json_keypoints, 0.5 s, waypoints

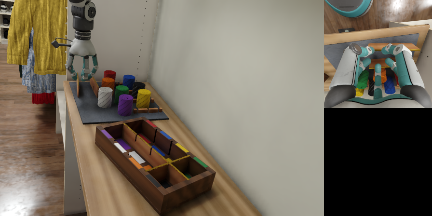R 412 357 92, 0 -1 -100, 81 58 -1, 40, tips 0 -28 147, 26 -8 146, 17 23 147, -16 23 147, -27 -8 147. Base. Camera 358 -755 503, 32 85 -42, 95 -28 16
{"arm": {"points": [412.0, 358.0, 211.8, 387.7, 339.2, 92.0, 436.6, 374.1, 91.6], "thumb": [0.0, -28.3, 146.8], "index": [26.5, -8.3, 146.5], "middle": [16.5, 22.6, 146.6], "ring": [-16.2, 22.5, 146.9], "little": [-26.5, -8.3, 146.8]}, "base": [0.0, 0.0, 0.000]}

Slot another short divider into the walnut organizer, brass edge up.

{"arm": {"points": [410.7, 363.0, 204.7, 386.1, 344.8, 84.8, 435.0, 380.3, 84.6], "thumb": [0.0, -28.7, 146.3], "index": [27.0, -8.3, 146.5], "middle": [17.0, 22.4, 146.8], "ring": [-16.8, 22.2, 146.9], "little": [-27.0, -8.3, 146.8]}, "base": [-0.2, -0.2, 0.000]}
